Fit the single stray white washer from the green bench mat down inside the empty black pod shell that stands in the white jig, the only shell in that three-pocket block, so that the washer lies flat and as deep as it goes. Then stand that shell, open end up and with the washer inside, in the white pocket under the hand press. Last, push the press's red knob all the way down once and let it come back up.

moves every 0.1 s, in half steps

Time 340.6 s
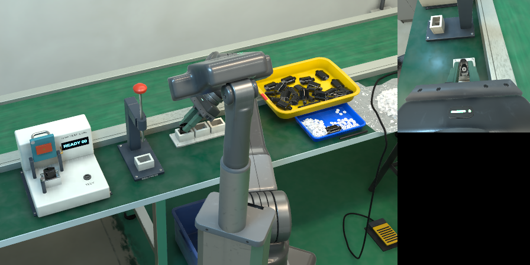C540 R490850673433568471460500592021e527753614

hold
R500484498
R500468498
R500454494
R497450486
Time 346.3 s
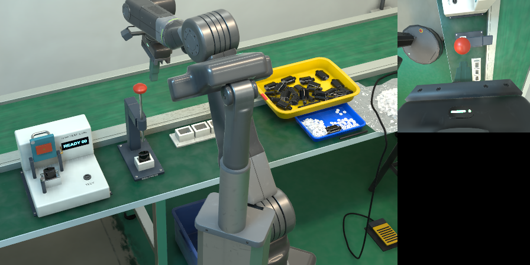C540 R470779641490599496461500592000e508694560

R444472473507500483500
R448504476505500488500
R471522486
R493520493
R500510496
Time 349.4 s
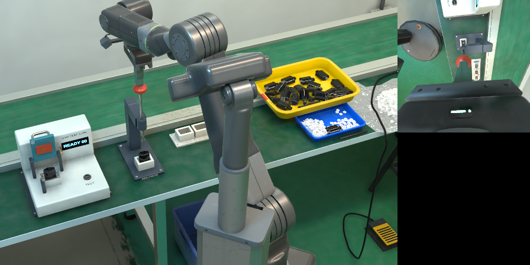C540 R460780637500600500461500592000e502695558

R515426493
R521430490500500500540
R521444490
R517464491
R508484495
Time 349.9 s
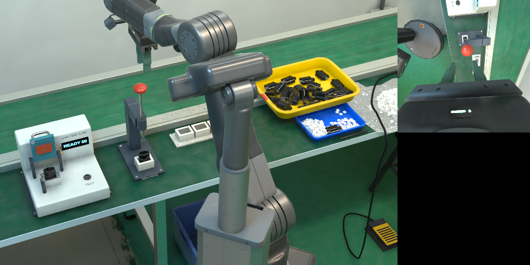C540 R464764635500600500461500592040e507691553

R504494498
hold
hold
hold
hold
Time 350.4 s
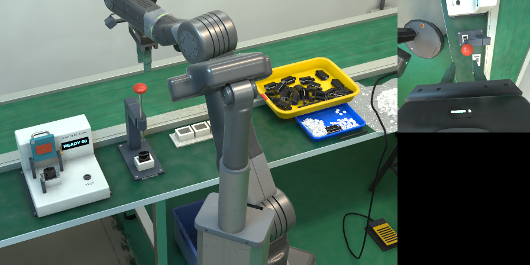C540 R464764635500600500461500592040e507691553

hold
hold
hold
hold
hold
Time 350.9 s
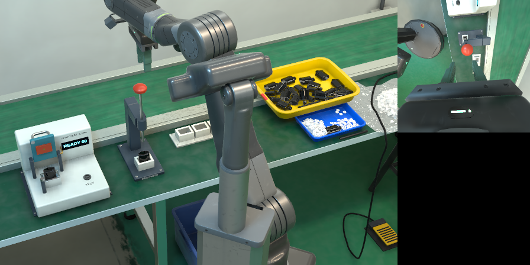C540 R464764635500600500461500592040e507691553

done
